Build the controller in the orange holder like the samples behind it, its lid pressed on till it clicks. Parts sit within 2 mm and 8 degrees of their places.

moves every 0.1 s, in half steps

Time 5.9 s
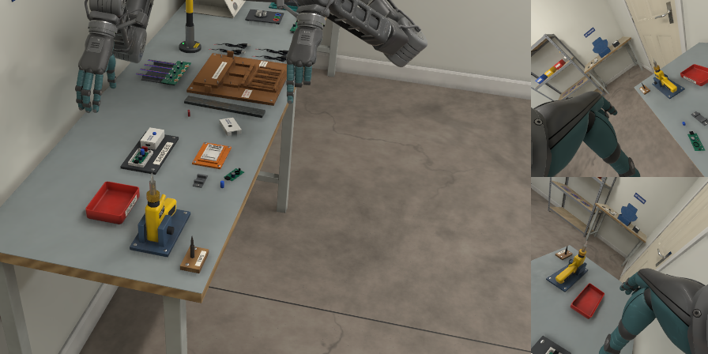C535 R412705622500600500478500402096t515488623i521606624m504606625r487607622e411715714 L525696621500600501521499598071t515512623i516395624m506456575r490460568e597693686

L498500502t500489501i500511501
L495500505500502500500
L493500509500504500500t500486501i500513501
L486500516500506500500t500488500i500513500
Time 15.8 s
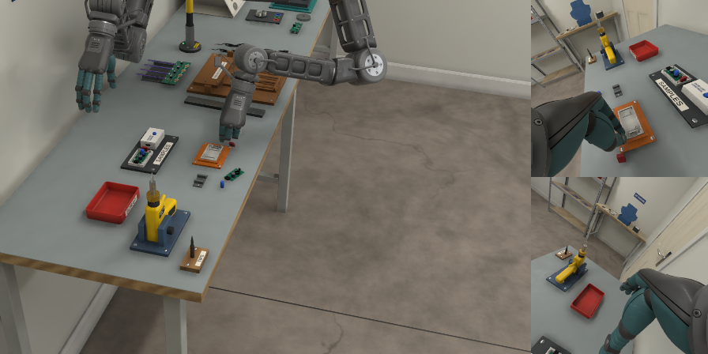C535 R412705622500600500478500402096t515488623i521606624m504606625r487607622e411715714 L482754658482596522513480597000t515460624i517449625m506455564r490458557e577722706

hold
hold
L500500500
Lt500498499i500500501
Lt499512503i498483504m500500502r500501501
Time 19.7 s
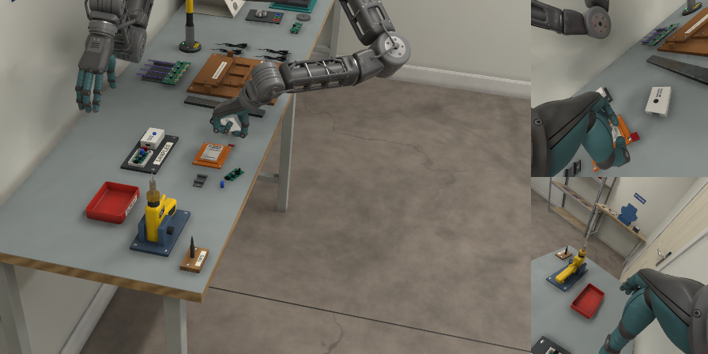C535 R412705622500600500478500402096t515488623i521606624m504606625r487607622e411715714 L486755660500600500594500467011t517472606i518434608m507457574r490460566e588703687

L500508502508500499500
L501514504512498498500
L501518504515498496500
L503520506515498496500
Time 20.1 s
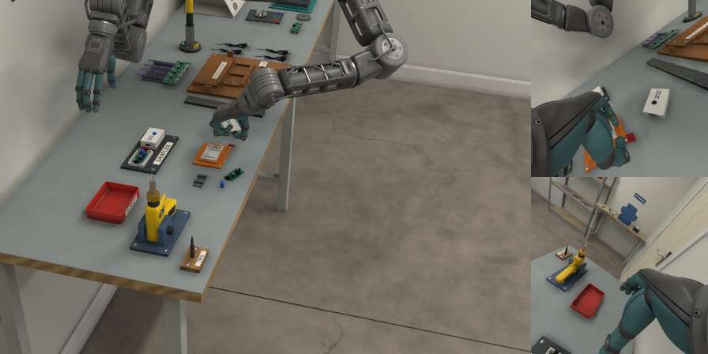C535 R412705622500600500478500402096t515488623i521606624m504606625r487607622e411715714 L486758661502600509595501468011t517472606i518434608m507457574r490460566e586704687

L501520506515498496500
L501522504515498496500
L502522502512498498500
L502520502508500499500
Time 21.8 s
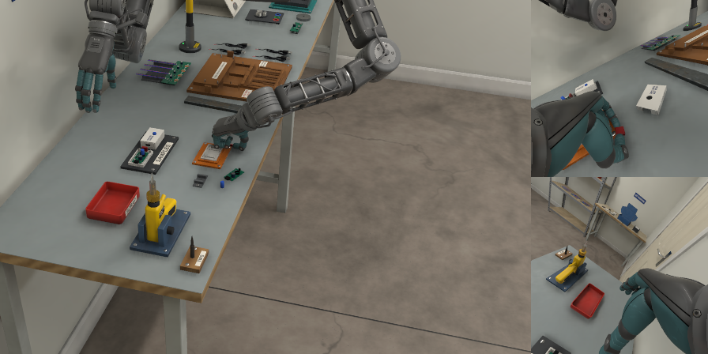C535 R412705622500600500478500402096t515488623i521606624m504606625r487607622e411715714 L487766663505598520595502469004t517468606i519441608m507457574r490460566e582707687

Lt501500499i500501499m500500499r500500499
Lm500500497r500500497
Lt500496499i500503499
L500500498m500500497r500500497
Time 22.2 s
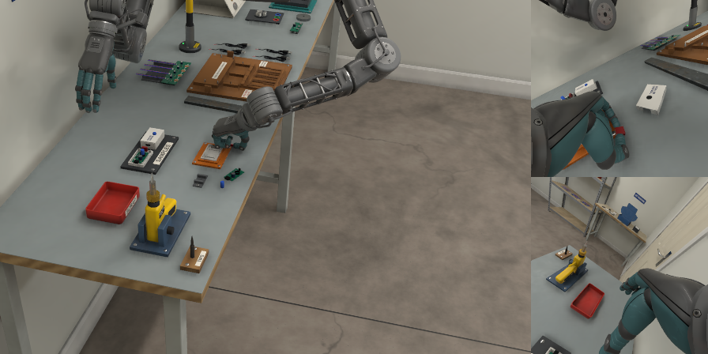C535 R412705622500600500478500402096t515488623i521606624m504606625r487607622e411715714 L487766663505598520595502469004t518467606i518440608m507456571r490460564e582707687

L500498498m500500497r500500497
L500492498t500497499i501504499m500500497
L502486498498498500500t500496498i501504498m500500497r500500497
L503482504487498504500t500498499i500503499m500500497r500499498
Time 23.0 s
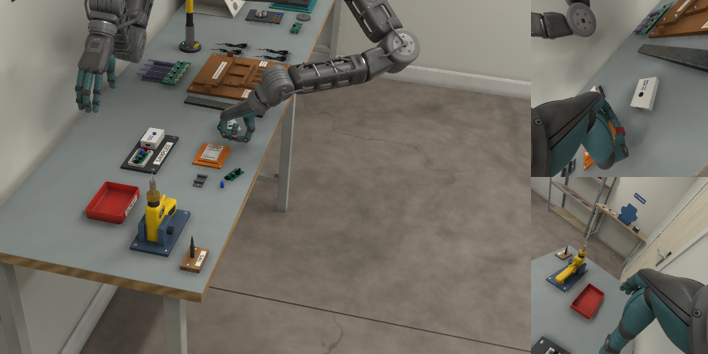C535 R412705622500600500478500402096t515488623i521606624m504606625r487607622e411715714 L489762665491597478595502469003t517467606i518441608m507456567r490459559e596704696

L513506524439502523500
L506508513460502515500
L503506504481502508500
L500502500492500503500
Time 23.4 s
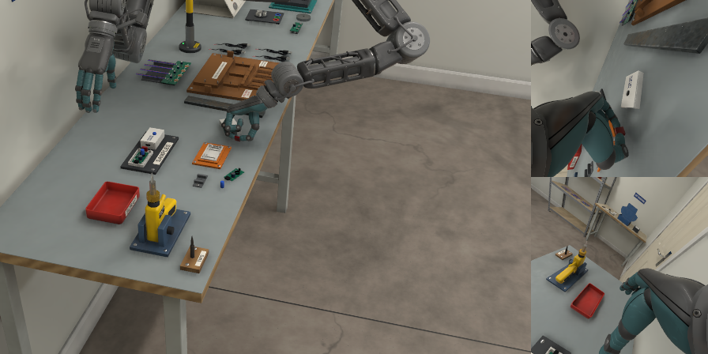C535 R412705622500600500478500402096t515488623i521606624m504606625r487607622e411715714 L490763667482587455594503467003t517467606i518441608m507456567r490459560e604703706

L502502500498500500500
hold
hold
hold
hold
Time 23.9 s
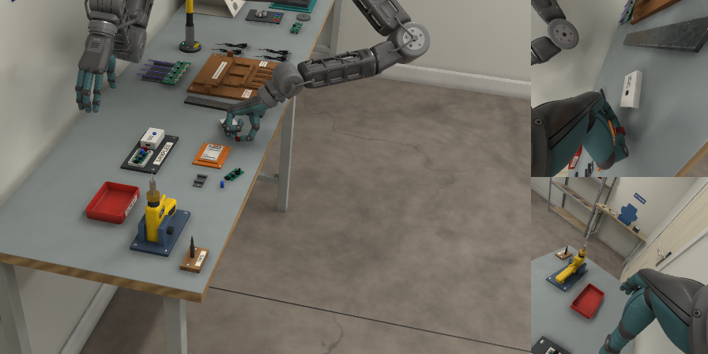C535 R412705622500600500478500402096t515488623i521606624m504606625r487607622e411715714 L491763667482587455594503467003t517467606i518441608m507456567r490459560e605703706

L500504500491500505500
L500506500481500510500
L502506502476500513500
L502502502476500513500
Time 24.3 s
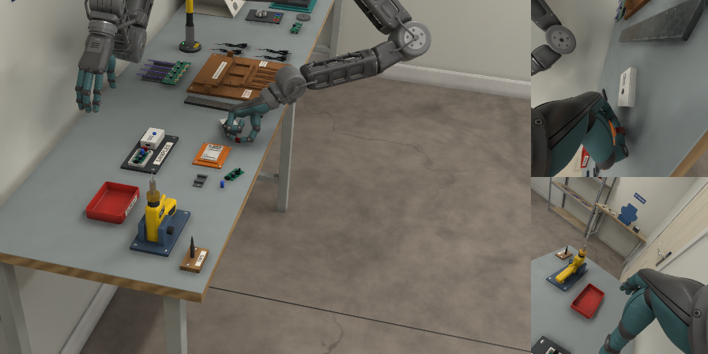C535 R412705622500600500478500402096t515488623i521606624m504606625r487607622e411715714 L491764667476579443594505467003t517467606i518441608m507456567r490459560e606703710

L502500502478500511500
L500502502483500510500
L500502502489500509500
L500502500493500505500
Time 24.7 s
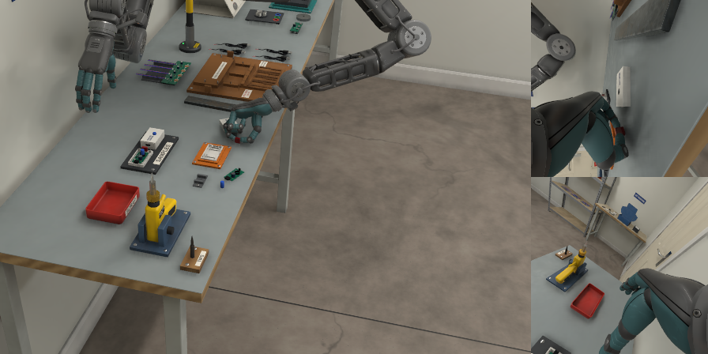C535 R412705622500600500478500402096t515488623i521606624m504606625r487607622e411715714 L490764667470570435594508466003t517467606i518441608m507456567r490459560e608705717

L500502498
hold
L500502500
hold
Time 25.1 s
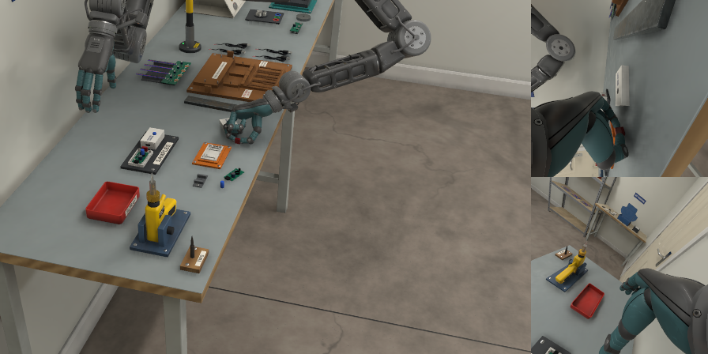C535 R412705622500600500478500402096t515488623i521606624m504606625r487607622e411715714 L490764666470570435594508466003t517467606i518441608m507456567r490459560e608705717

hold
hold
Lt500499500i500502499
L500500500t501500500i500501500
Lt500502500i500498500
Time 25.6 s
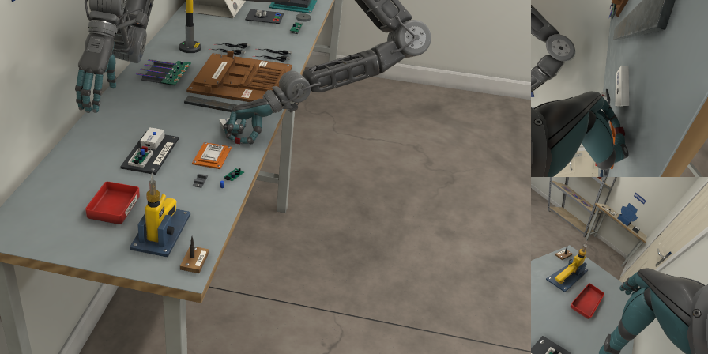C535 R412705622500600500478500402096t515488623i521606624m504606625r487607622e411715714 L491764667470570435594508466003t517467606i518440608m507456567r490459560e608705717

Lt500505500i500496500
Lt499507501i499493499m500500502r500500501
Lt500504500m500500504r500501503
Lt500501500i499497500m500500505r500501504
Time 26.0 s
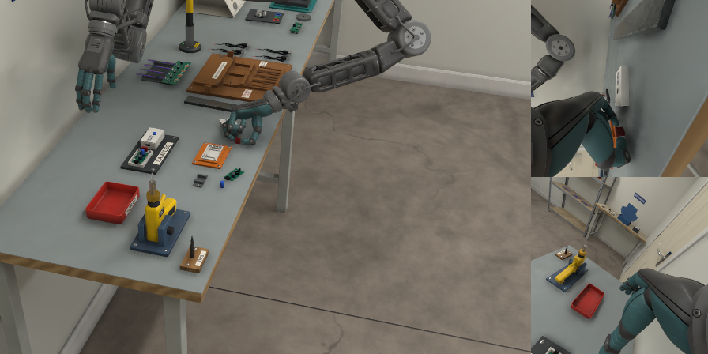C535 R412705622500600500478500402096t515488623i521606624m504606625r487607622e411715714 L491764667470570435594508466013t517473607i517434608m507456569r490459561e608705717

Lm500500504r500501504
Lt500499500i500501500m500500503
L500498500r500500502
L500490500
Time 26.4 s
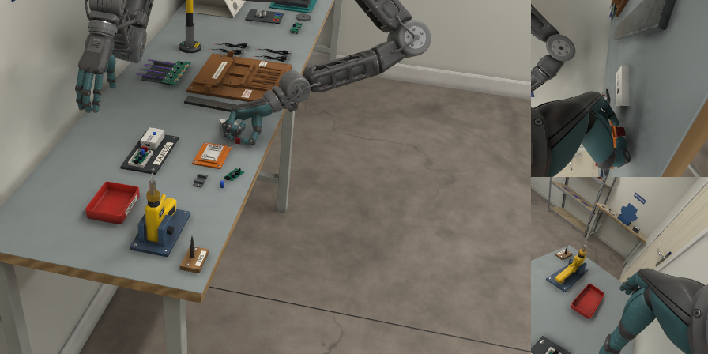C535 R412705622500600500478500402096t515488623i521606624m504606625r487607622e411715714 L490764667470570435594508466012t517472606i517434608m507457574r490460566e608705717

L500480500
L498468498506500497500
L497460494517500492500
L498462488536500484500
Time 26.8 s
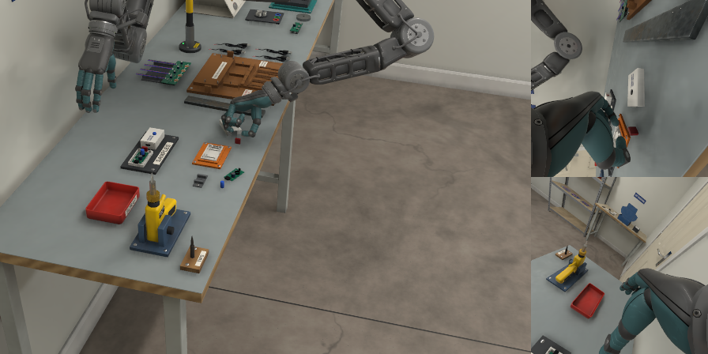C535 R412706622500600500478500402096t515488623i521606624m504606625r487607622e411715714 L490758666472574439594507466012t517472606i517434608m507457574r490460566e609702713

L496470483556498475500
L492480481564500470500
L490490481568502468500e437508422
L492496483562500473500
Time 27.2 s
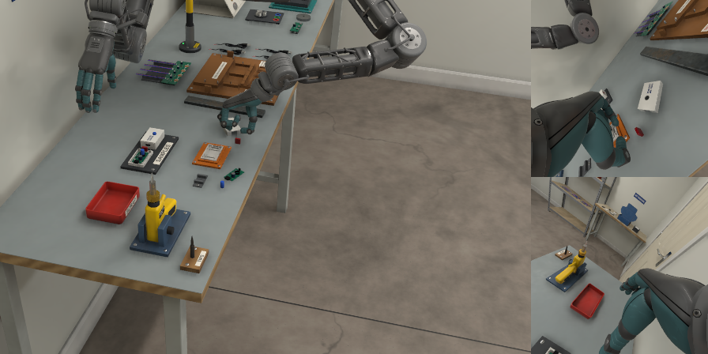C535 R412705621500600500478500402096t515488623i521606624m504606625r487607622e411715714 L490754663493598483595502469011t517472606i517434608m507457574r490460566e600700695

L493496489545500481500
L497498496526500489500
L498500498511500495500
hold
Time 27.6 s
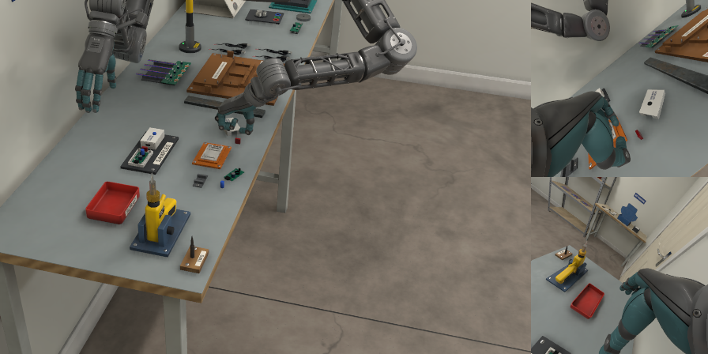C535 R412705622500600500478500402096t515488623i521606624m504606625r487607622e411715714 L489754663500600500595500469011t517472606i517434608m507457574r490460566e592701689

L500500500
hold
Lt500501501i499499502
Lt501506509i498491511
Lt501521517i497476517
Lt500531516i498468513
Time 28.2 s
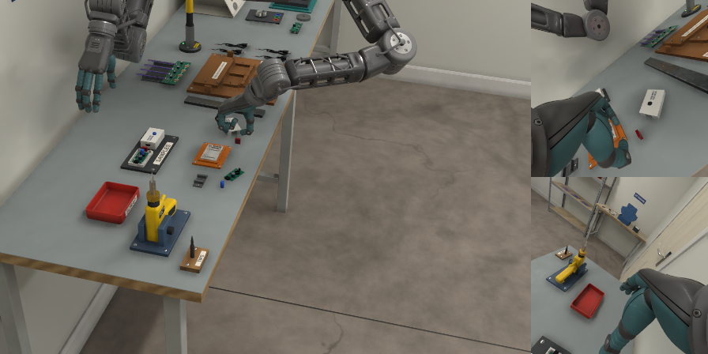C535 R412705622500600500478500402096t515488623i521606624m504606625r487607622e411715714 L489754663500600500595500469024t518479616i515424620m507457574r490460566e592701689

Lt498532508i500474505
Lt497521500i501483499
Lt498510498
Lt499504499
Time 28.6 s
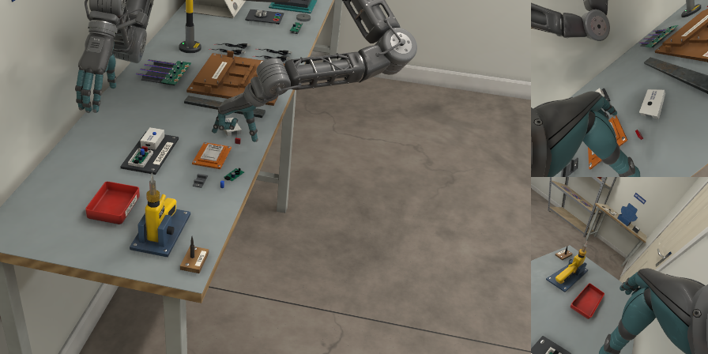C535 R412705622500600500478500402096t515488623i521606624m504606625r487607622e411715714 L489754663500600500595500469070t516510623i515394624m507457574r490460566e592701689

hold
L500498500t500483501i500512502
L500494500t500484502
L500490500500496500500t500486501i500513501
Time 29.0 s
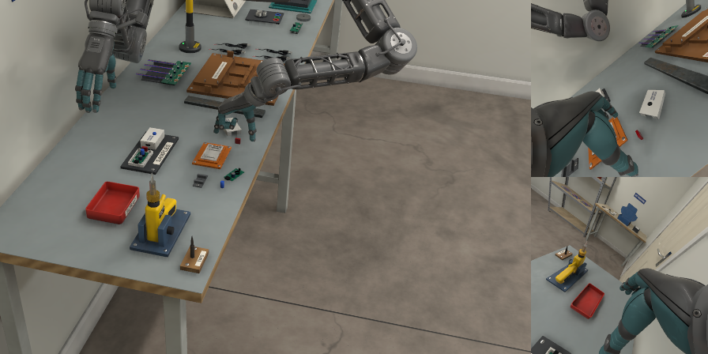C535 R412705622500600500478500402096t515488623i521606624m504606625r487607622e411715714 L489754663500600500595500469054t515500625i515404626m507457574r490460566e592701689

L502490502500486500500t500490500i500511500
L504494502502472502500t500490500i500511500
L507498505502458502500t500489500i500511500
L509500507500442504500t500490500i500511500
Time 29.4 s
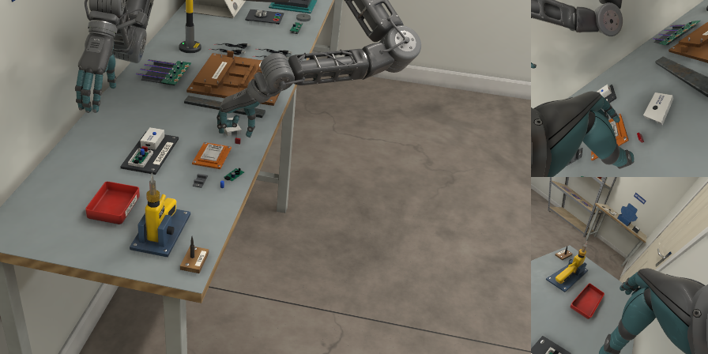C535 R412705622500600500478500402096t515488623i521606624m504606625r487607622e411715714 L490752663499600501599501489036t515488625i515417626m507457574r490460566e596701692

L511500507500430504500t500491500i500512500
L511500509499420506500t500492500i500512500
L511500509497412506500t500491500i500513500
L511500509495410505500t500490500i500506500
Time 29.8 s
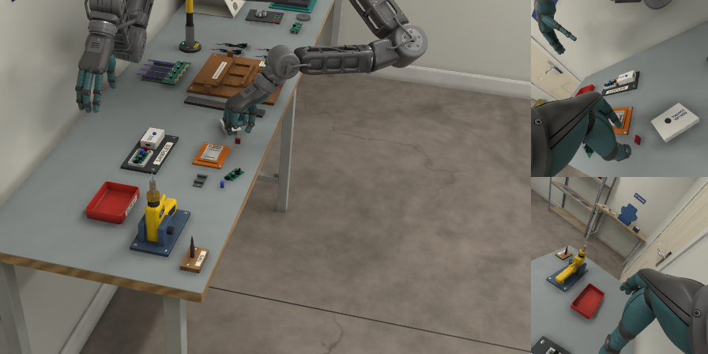C535 R412705621500600500478500402096t515488623i521606624m504606625r487607622e411715714 L492752665496600498589504545018t515478625i515431626m507457574r490460566e602704704

L511498509495410505500t500495500i500505500
L511498507495414505500
L509500505496422503500t500496498i501507498m500500499r500500499
L507502505496434501500t500497500i500501500m499500500r500499500
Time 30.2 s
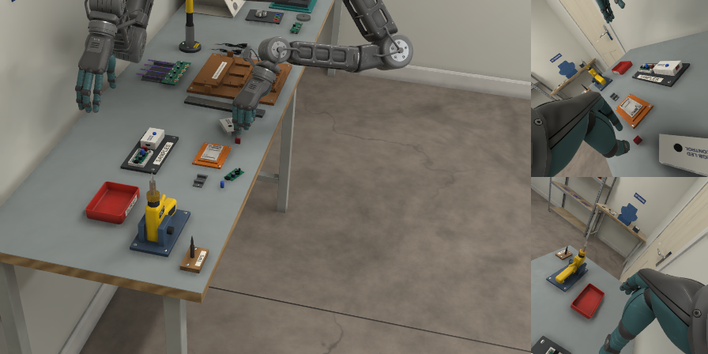C535 R412705622500600500478500402096t515488623i521606624m504606625r487607622e411715714 L494752667495600493552508585011t515472625i515436626m507457574r490460566e595717720

L505502505496450500500t500498500r500499500
L503504504498468498500r500500501
L502506502500484498500m500500501
L502506500500494500500
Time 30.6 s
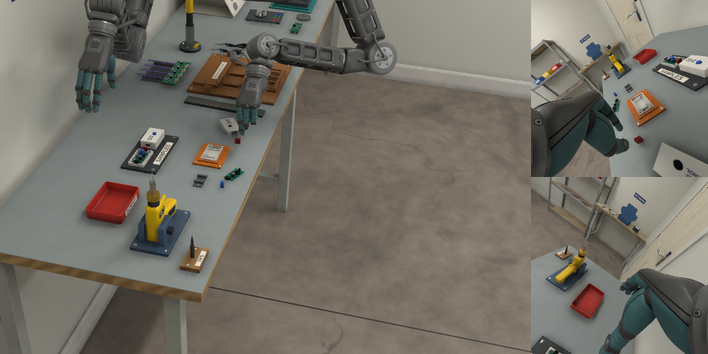C535 R412705622500600500478500402096t515488623i521606624m504606625r487607622e411715714 L495753668498599490521510597008t515470625i515437626m506457574r490460566e587723726

hold
L500500500
hold
hold
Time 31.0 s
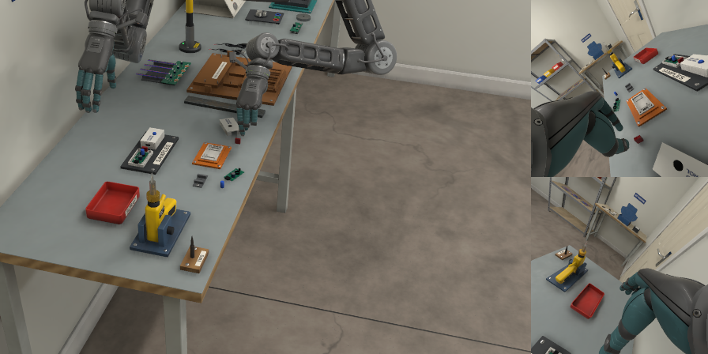C535 R412705622500600500478500402096t515488623i521606624m504606625r487607622e411715714 L495753668498599490521510597008t515470625i515437626m506457574r490460567e587723726

L496504501
L492508503500502500500
L485512504500504500500
L481516504500504500500
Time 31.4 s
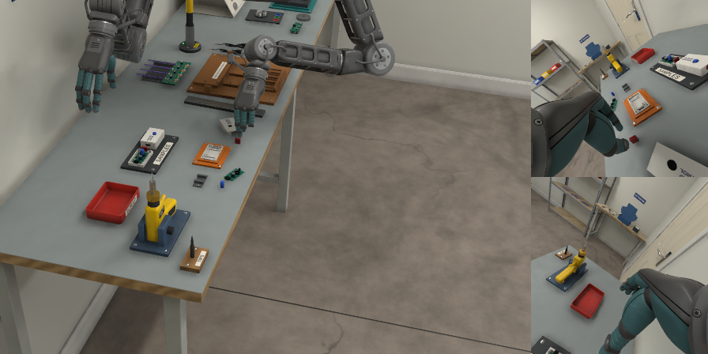C535 R412705622500600500478500402096t515488623i521606624m504606625r487607622e411715714 L493755668498599490523510597008t515470625i515437626m506457574r490460567e586724726

L484522502500504500500
L490524503
L496522503500502500500
L498520502
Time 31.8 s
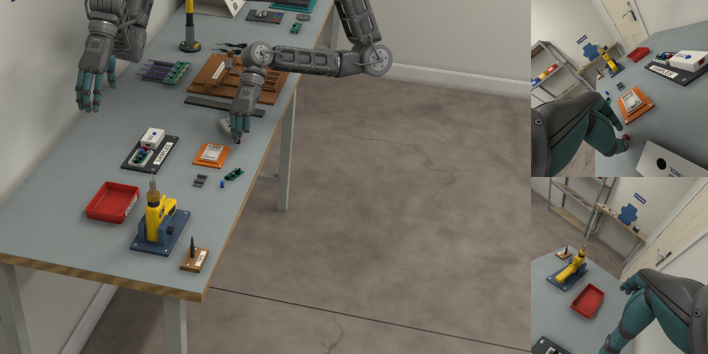C535 R412705622500600500478500402096t515488623i521606624m504606625r487607622e411715714 L491760669497599490524510596008t515470625i515437626m506457574r490460567e585725727

L500514500
L500510498
hold
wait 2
Lt500494500i501506500
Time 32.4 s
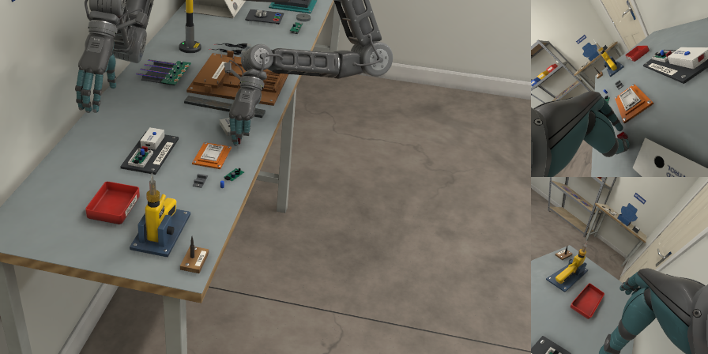C535 R412705622500600500478500402096t515488623i521606624m504606625r487607622e411715714 L491762669497599490524510596008t515470625i515437626m506457574r490460567e585725727

hold
Lt500494500i501507500
Lt500494500i501507500
Lt499495500i500506500
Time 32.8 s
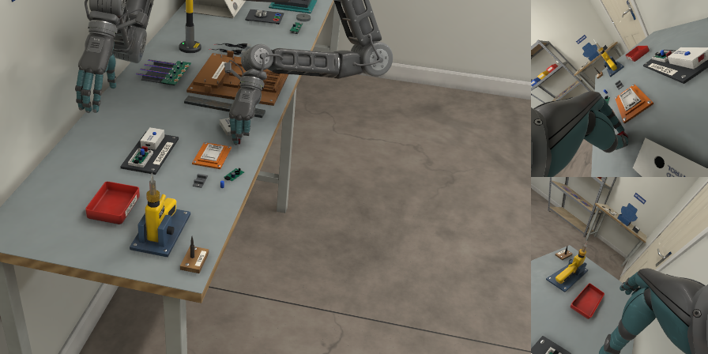C535 R412705622500600500478500402096t515488623i521606624m504606625r487607622e411715714 L491762669497599490524510596000t515464625i516443626m506457574r490460567e585725727

Li500506499
Lt500495498i500506498m500500499r500500499
Lt501491496i501509496m500500497r500500497
L500496500i501507497
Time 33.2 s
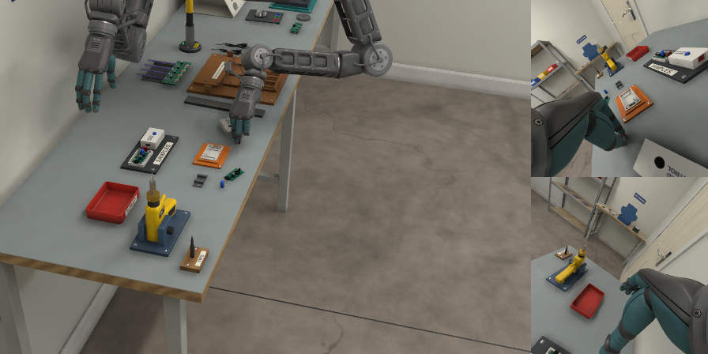C535 R412705622500600500478500402096t515488623i521606624m504606625r487607622e411715714 L491761669497599490524510596000t515464625i516448626m506457573r490460566e585725727

L500488502i501505498m500500497r500500497
L500476500t502490497m500500497r500500497
L499464496502498500500
L490462487512496503500i501503498m500500497r500500497
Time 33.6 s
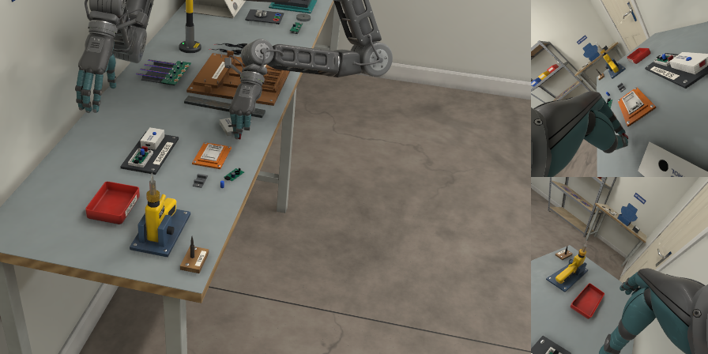C535 R412705622500600500478500402096t515488623i521606624m504606625r487607622e411715714 L491757668497599490524510597000t515465625i517449625m506456570r490460562e584725727

L479466473521494509500
L471476460529490512500i500503498m500500497r500499497
L467490456534488514500e442514461
L469504460532488516500i500503498m500500497e452510468
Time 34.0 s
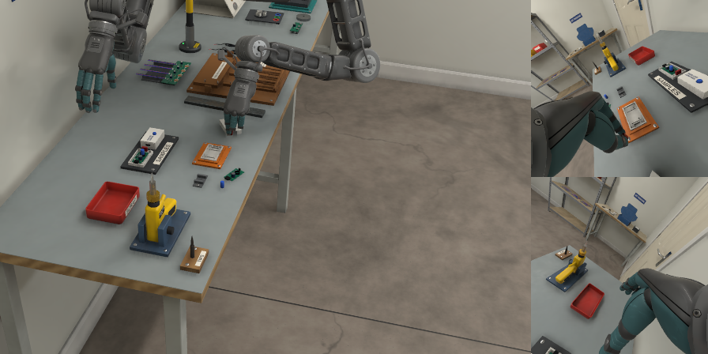C535 R412705622500600500478500402096t515488623i521606624m504606625r487607622e411715714 L485752662489599510517492598000t515465625i517449625m506456566r490459559e573728720

L476512469525490513500m500499498r500499499
L486516482515494508500
L495514493
L500510498
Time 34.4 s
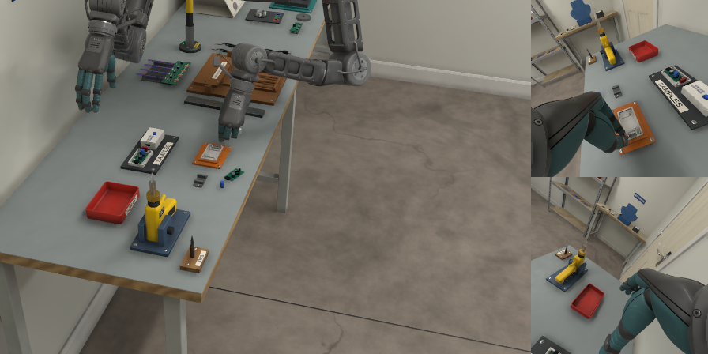C535 R412705622500600500478500402096t515488623i521606624m504606625r487607622e411715714 L481754657482596522513480597000t515465625i517449625m506456564r490458558e568729717

L500504500
hold
hold
hold
L498502500
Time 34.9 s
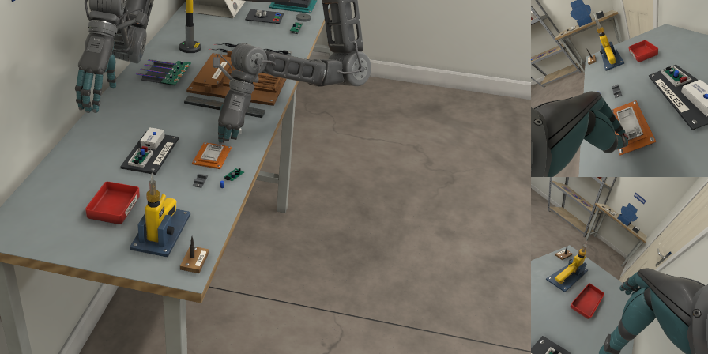C535 R412705622500600500478500402096t515488623i521606624m504606625r487607622e411715714 L481755657482596522513481597000t515465625i517449625m506456564r490458558e568729717

L494502499502500500500
L490502499
L488504499502500500500
L490506499
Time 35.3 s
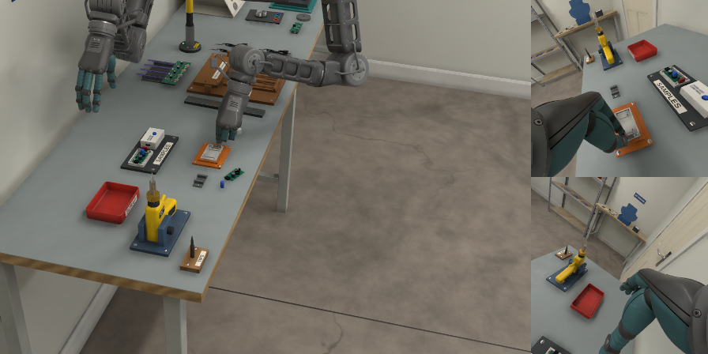C535 R412705622500600500478500402096t515488623i521606624m504606625r487607622e411715714 L479755657482596523513479597000t515465625i517449625m506456564r490458558e566729717

L490506499502500500500
L490506499502502500500
L490506499502502500500
L494506499502500500500
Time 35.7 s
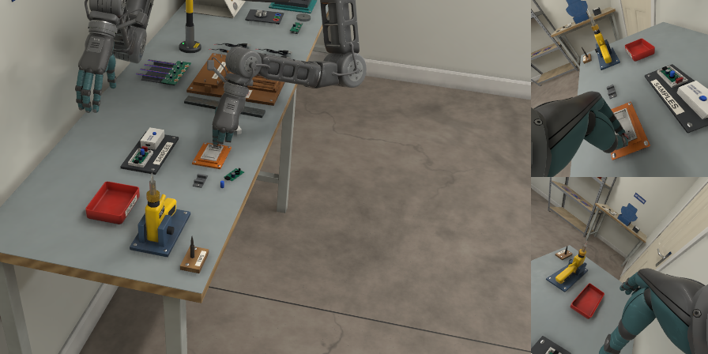C535 R412705622500600500478500402096t515488623i521606624m504606625r487607622e411715714 L477757657482595524514478597000t515465625i517449625m506456564r490458558e564729716

L498508500
L500508500502500500500
L502506500
L502504498
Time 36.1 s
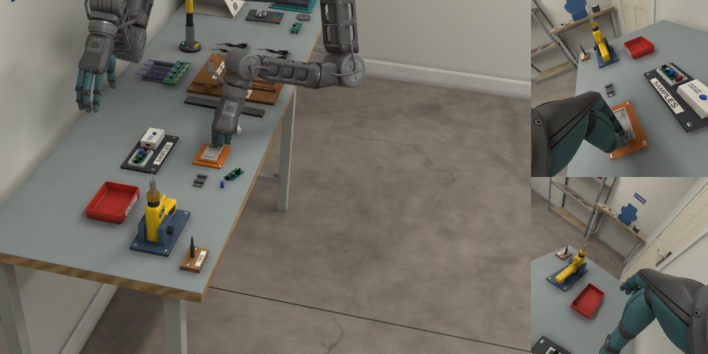C535 R412705622500600500478500402096t515488623i521606624m504606625r487607622e411715714 L477758657482595526514477596000t515465625i517449625m506456564r490458558e564729716

L502504496498500498500
L500502496496500498500t502489497i500502499
L498500500489502493500
L498500504478504485500
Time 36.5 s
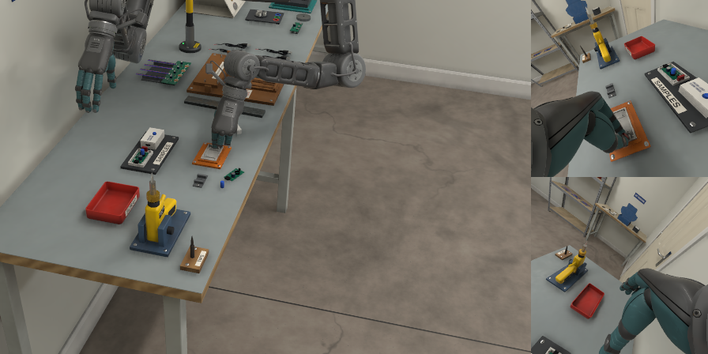C535 R412705622500600500478500402096t515488623i521606624m504606625r487607622e411715714 L477759656483596524514479597000t515465625i517449625m506456564r490458558e564729716

L495500505470504480500
L493502509468504478500
L493502509472502484500
L497504508477502493500
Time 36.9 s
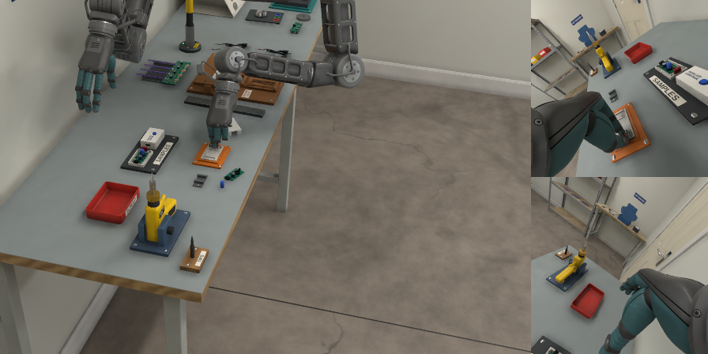C535 R412705622500600500478500402096t515488623i521606624m504606625r487607622e411715714 L476759658499600501515500599000t515465625i517449625m506456564r490458558e564730716

L500504504484500498500
L500504502
hold
L500506500
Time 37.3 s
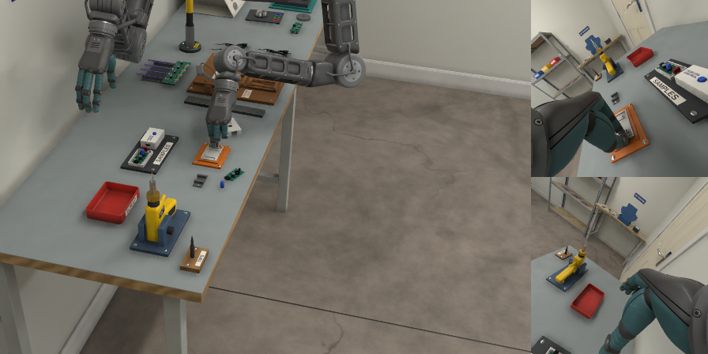C535 R412705622500600500478500402096t515488623i521606624m504606625r487607622e411715714 L476759658499600493515507599000t515464625i517448626m506456564r490458558e565730717

hold
L500500500
hold
hold
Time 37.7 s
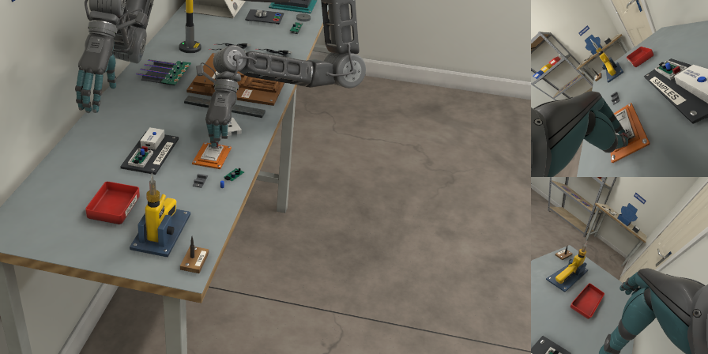C535 R412706622500600500478500402096t515488623i521606624m504606625r487607622e411715714 L476759658500600494515506599000t515464625i516448626m506456564r490458558e565730717

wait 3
L500500498t501494498i500502499
Lt500499500i500501500
Lt500502500i500498501
Lt500503500i499496501
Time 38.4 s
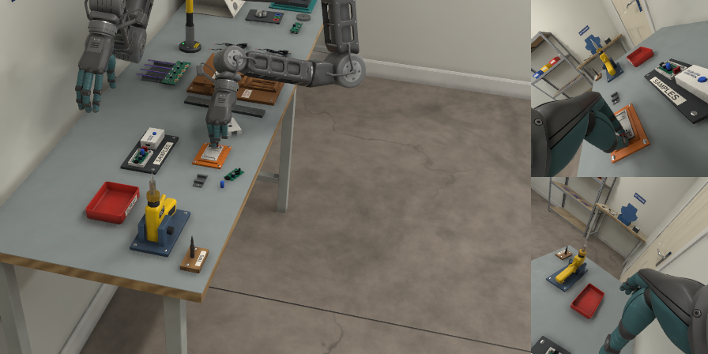C535 R412705622500600500478500402096t515488623i521606624m504606625r487607622e411715714 L476759658499600494515506599000t515466625i516448626m506456564r490458558e565730717

Lt500507499i498489500m500500502r500500501
Lt500510499i498485500m500501505r500501504
Lt500505500i499490499m500502505r500501505
Lt500499500i500495499m500501504r500501505
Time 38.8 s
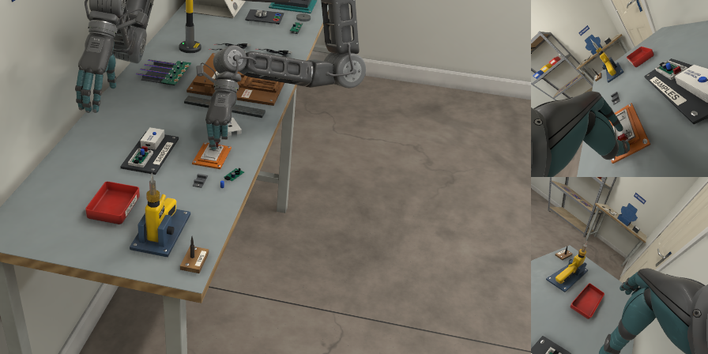C535 R412705622500600500478500402096t515488623i521606624m504606625r487607622e411715714 L476759658499600494515506599013t515474624i515435626m506457569r490459561e565730717

Lt500497500i500500499m500501504r500501505
Li500501500m500500502
L500498500t500499500m500500502
L500490500m500499502
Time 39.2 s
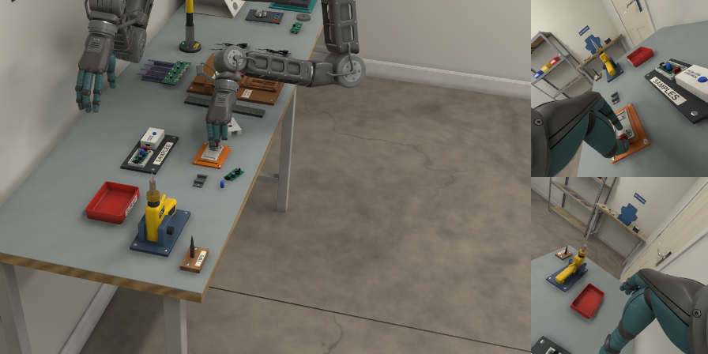C535 R412705622500600500478500402096t515488623i521606624m504606625r487607622e411715714 L476759658500600494515506599010t515471624i515435626m506457572r490460566e565730717

L500482500500502500500
L500474498500504500500
L503470494500510500500
L505476489500522500500m500500501
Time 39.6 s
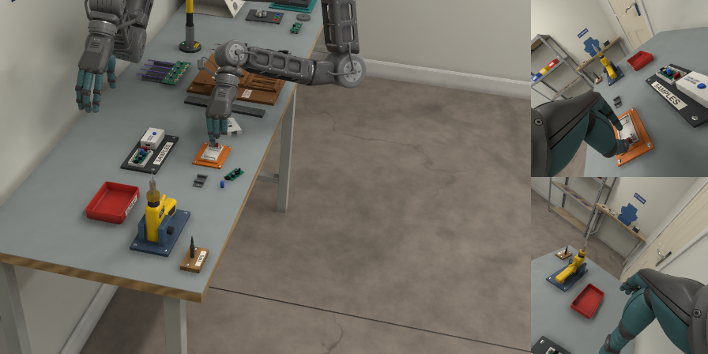C535 R412705622500600500478500402096t515488623i521606624m504606625r487607622e411715714 L476754657499600494519506598009t515471625i515436626m506457574r490460566e565729715

L509486479500536500500
L510494471502550500500
L512498465502562500500
L513502459500572498500
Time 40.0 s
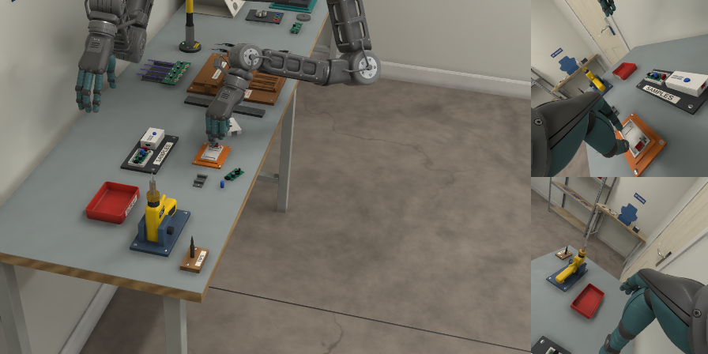C535 R412705622500600500478500402096t515488623i521606624m504606625r487607622e411715714 L478752652497600495552506585009t515471625i515436626m506457574r490460566e576723708

L516502456500580498500
L516500452502586500500
L516500452502588500500
L516500452502584500500
